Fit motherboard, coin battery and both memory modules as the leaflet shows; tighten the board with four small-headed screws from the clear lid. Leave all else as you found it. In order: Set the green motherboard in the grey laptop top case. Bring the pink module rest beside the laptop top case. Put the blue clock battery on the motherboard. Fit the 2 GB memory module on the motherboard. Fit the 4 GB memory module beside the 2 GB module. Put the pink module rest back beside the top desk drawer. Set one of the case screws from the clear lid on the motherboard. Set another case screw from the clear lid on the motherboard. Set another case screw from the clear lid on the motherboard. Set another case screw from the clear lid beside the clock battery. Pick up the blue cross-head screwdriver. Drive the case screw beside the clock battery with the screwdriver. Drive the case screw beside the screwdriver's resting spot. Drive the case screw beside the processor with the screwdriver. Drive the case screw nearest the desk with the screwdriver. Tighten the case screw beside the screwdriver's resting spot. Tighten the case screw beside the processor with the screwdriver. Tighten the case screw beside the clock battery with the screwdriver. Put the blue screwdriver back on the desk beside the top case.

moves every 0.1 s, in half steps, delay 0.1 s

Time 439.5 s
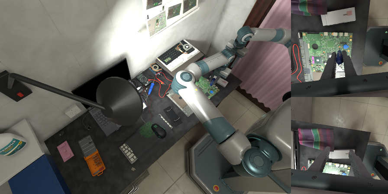C562 R640750443500600500563500423061e723698444 L608757409501600500566499425020e540677359

L502504498502638500500
L501504496502638500500
L501504496502636500500
L499504496502636500500e500506500
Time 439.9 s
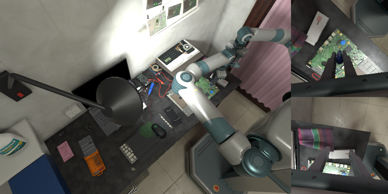C562 R640750443500600500563500423061e723698444 L608757409500600499487499401020e540678359

L499504496502636498500
L499504496502638498500
L499504496502638498500
L497504496502636498500e496510499
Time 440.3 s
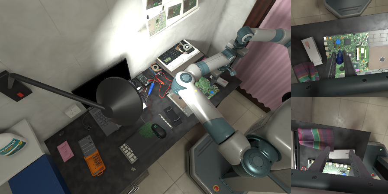C562 R640750443500600500563500423061e723699444 L608757408500600499417499445020e540679359

Re500498500 L497504496502636498500
L497504496500636498500e498502498
L499504496500606500500
L500504498500560500500
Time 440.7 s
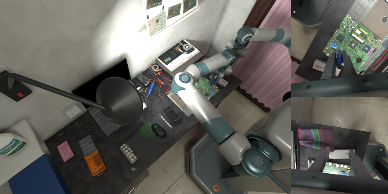C562 R640750443500600500563500423061e723699444 L607757408500600500403500526020e539680359

hold
L500504498500506498500
hold
hold
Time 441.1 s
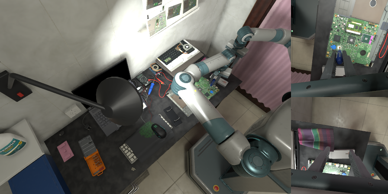C562 R640750443500600500563500423061e723699444 L607757408499600500414500551020e539679359

L502504498500490500500
L502502498500452500500
L504500497502406500500
L504500497502376500500
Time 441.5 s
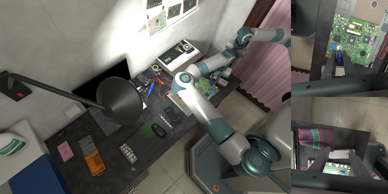C562 R640750443500600500563500423061e723699444 L607757408499600499410500544020e539679359

L504500499502364500500e502500502
L504500499500362498500
L504500501500362500500e507494503
L502500502500362500500
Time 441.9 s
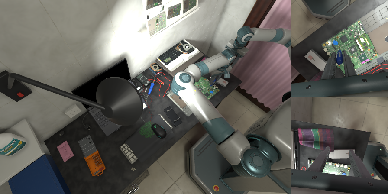C562 R640750443500600500563500423061e723698444 L608757408500600500406500466020e539679359

L502500502502364500500
L500500502502364500500
L500500502502364500500e500494500
L498500502502362500500
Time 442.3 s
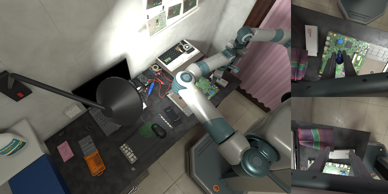C562 R640750443500600500563500423061e723700444 L608757409500600499463499407020e540678359

L498500502502364500500
L498500500502364500500
L498500500502364500500e500494500
L496500499502364500500
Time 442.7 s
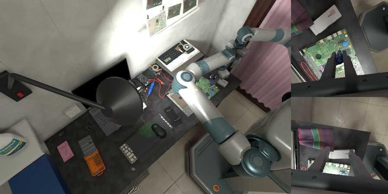C562 R640750443500600500563500423061e723699444 L608757409500600500546500411020e540677359

L496500499502364500500
L495500497500364500500
L495500497500364500500e502494502
L495500497500364500500
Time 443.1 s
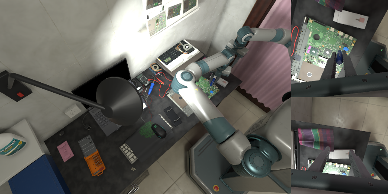C562 R640750443500600500563500423061e723699444 L607757409500600500597500476020e540676359

L497500494500364502500
L497500494500364502500e504492501
L499500494500364502500
L499500494500364500500e506484501
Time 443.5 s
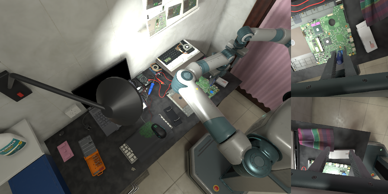C562 R640750443500600500563500423061e723698444 L607757409500600500582500557020e540674359

L501500494500364500500
L501500494500370500500
L501502494500440500500
L500504498500532500500
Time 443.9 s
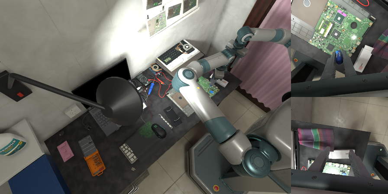C562 R640750443500600500563500423061e723699444 L607757408499600500512500599020e540671359

L500504500500602500500e500514502
L500504500500630498500
L500504500500636500500
L500504500500638500500
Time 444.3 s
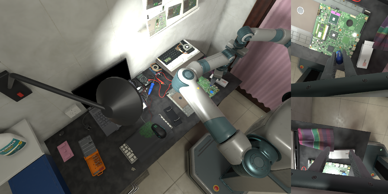C562 R640750443500600500563500423061e723699444 L607757409499600500548500587020e540672359

L500504500498638500500e503516504
L500504500498638500500
L502504500500638500500
L502504500500638500500e505510503
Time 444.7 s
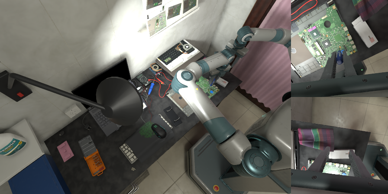C562 R640750443500600500563500423061e723698444 L607757409500600500598500522020e540675359

L502504500500638500500
L502504498500638500500
L502504498502638502500
L502504498502638500500e502508502
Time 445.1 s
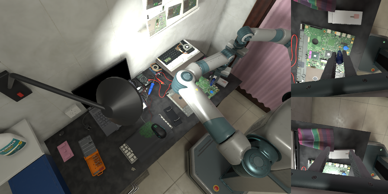C562 R640750443500600500563500423061e723699444 L608757409501600500581499441020e540676359

L502504498502638500500
L501504496502638500500
L501504496502638500500
L501504496502638500500e498512500
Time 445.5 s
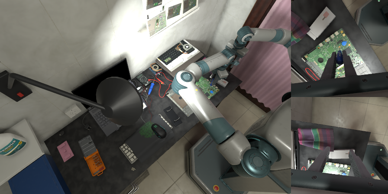C562 R640750443500600500563500423061e723699444 L608757409501600499508499400020e540678359

L501504496502638500500
L499504496502636498500
L499504494502636498500e498506498
L497504496500636498500
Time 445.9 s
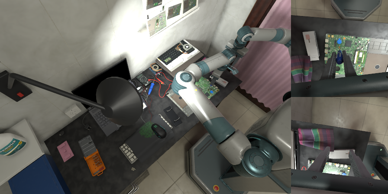C562 R640750443500600500563500423061e723698444 L608757408500600499430499428020e540679359

L497504496500638498500
L497504496502638498500
L497504496502636498500e496510499
Re500498500 L497504496502606498500
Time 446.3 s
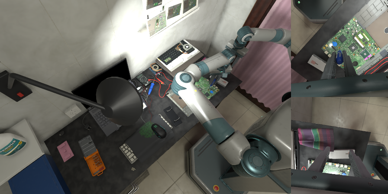C562 R640750443500600500563500423061e723699444 L608757408500600499400500505020e539680359

L500504498500560498500
hold
L502504498500506500500
hold
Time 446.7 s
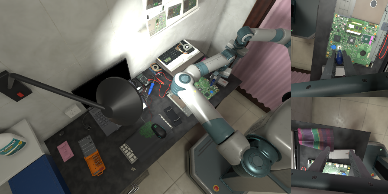C562 R640750443500600500563500423061e723699444 L607757408500600499414500550020e539680359

hold
L502502498500470498500
L502500498500424498500e500498500
L504500499500384498500
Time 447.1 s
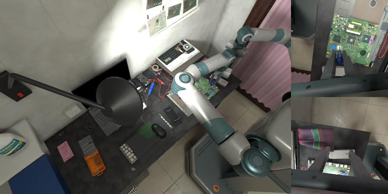C562 R640750443500600500563500423061e723699444 L607757408499600500412499548020e539680359

L504500499502366500500
L504500499502362500500e502498502
L504500499502362500500
L502500502502364500500
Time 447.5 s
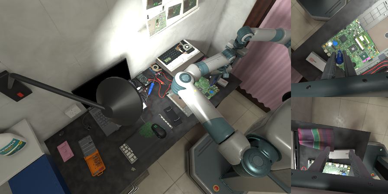C562 R640750443500600500563500423061e723698444 L608757408500600500403500474020e539679359

L502500502500364500500e504496501
L500500502500364500500
L500500502502364500500
L500500502502364500500
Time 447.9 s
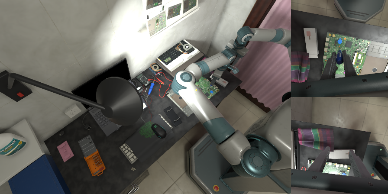C562 R640750443500600500563500423061e723699444 L608757409500600499456499410020e540678359

L498500502502362500500e500494500
L498500500502362500500
L496500501502364500500
L496500501502364500500
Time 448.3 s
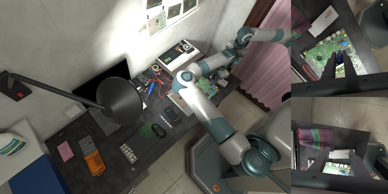C562 R640750443500600500563500423061e723699444 L608757409500600500539500408020e540677359

L496500501502364500500e500494500
L496500499502364500500
L495500497502364500500
L495500497500364500500e502490500
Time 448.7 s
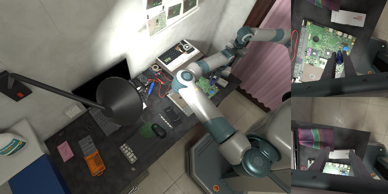C562 R640750443500600500563500423061e723698444 L607757409500600500595500468020e540675359

L497500494500364500500
L497500494500364502500
L499500494500364502500
L499500494500364502500
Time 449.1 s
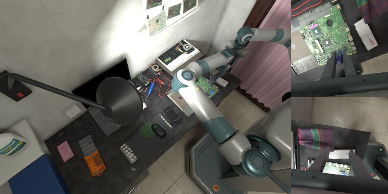C562 R640750443500600500563500423061e723699444 L607757409500600500587500550020e540673359

L499500494500364500500e504486501
L499500494500364500500
L499500494500406500500
L499502496500496500500
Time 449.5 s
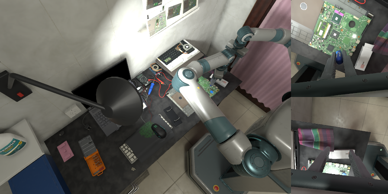C562 R640750444500600500563500423061e723698444 L607757408500600500520500598020e540671359

L500504498500578500500
L500504500500622500500e498522502
L500504500498634500500
L500504500498638500500e503518504
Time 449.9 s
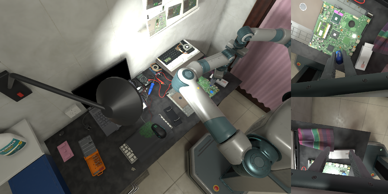C562 R640750443500600500563500423061e723698444 L607757409500600501541500591020e540672359

L500504500498638500500
L500504500500638500500e500516502
L502504500500638500500
L502504500500640500500
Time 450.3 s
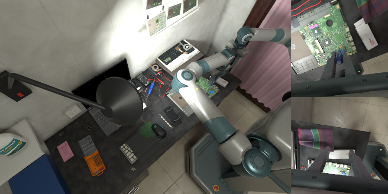C562 R640750443500600500563500423061e723698444 L607757409500600500595500530020e540674359

L502504500500638500500e505512503
L502504500500638500500
L502504498502638500500
L502504498502638500500e502508502
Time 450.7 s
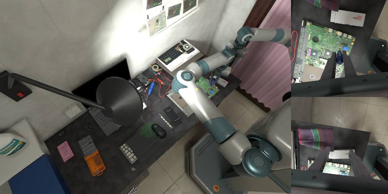C562 R640750443500600500563500423061e723698444 L608757409501600499585499448020e540676359

L501504496502638500500
L501504496502638500500
L501504496502638500500
L501504496502638500500e502508502
